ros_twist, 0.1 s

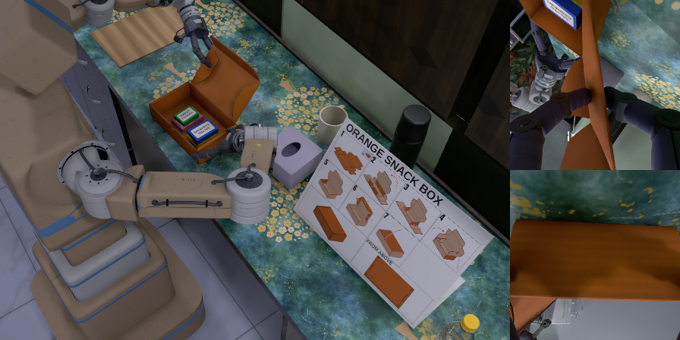R 414 -124 844, -5 74 -67, -100 -6 0, 126, tips 0 -78 142, 0 81 142. L 537 71 934, -20 -87 -46, 77 15 -62, 4, tips 0 11 144, 0 -9 144. Base. Camera -103 -950 2006, 37 47 -80, 78 -62 0

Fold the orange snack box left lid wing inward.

right_twist: {linear: {x: 0.000, y: 0.000, z: 0.000}, angular: {x: 0.00, y: 0.00, z: 0.00}}
right_gripper: {position: 0.126}
right_thumb: {thumb_x: 0.000, thumb_y: 0.000, thumb_z: 0.000}
right_index: {index_x: 0.000, index_y: 0.000, index_z: 0.000}
left_twist: {linear: {x: 0.003, y: 0.005, z: 0.013}, angular: {x: -0.01, y: 0.14, z: -0.01}}
left_gripper: {position: 0.000}
left_thumb: {thumb_x: 0.000, thumb_y: 0.015, thumb_z: 0.011}
left_index: {index_x: 0.000, index_y: -0.036, index_z: 0.021}
cmd_vel: {linear: {x: 0.000, y: 0.000}, angular: {z: 0.00}}
